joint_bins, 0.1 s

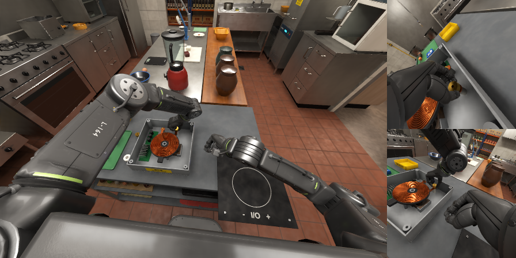R joints 33 40 -56 135 28 -74 74, 398 -24 152, -6 43 -90, 99 16 1, 0, tips 13 36 102, 20 42 105, 4 41 105, -8 35 51, -18 34 46. L joints 92 4 -136 64 93 -81 149, 566 148 59, 0 0 -100, -2 -100 0, 16, tips 12 -24 104, 20 -54 105, 4 -53 104, -9 -36 47, -18 -35 43. Torso joints 820. Base. Head 6 52. Camera 127 6 624, 62 6 -78, 10 -99 0

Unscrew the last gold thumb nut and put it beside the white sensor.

128 128 128 128 128 128 128 0 128 128 128 128 128 128 128 128 128 128 128 128 128 128 128 128 128 128 128 128 128 128 10 127 135 130 129 123 129 128 125 128 128 128 128 128 128 128 128 128 128 128 128 128
